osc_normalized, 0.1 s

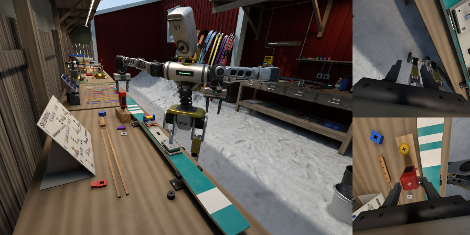R 151 -442 234, 0 1 -100, -75 66 0, 56. L 322 222 234, 0 0 -100, 1 -100 0, 50. Base. Camera 1209 271 515, -90 -25 -36, -29 95 6

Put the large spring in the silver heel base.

[0.070, -0.060, 0.129, -0.046, 0.020, 0.084, -0.01, 0.000, 0.000, 0.000, 0.000, 0.000, 0.000, 0.09, 0.000, 0.000, 0.000]
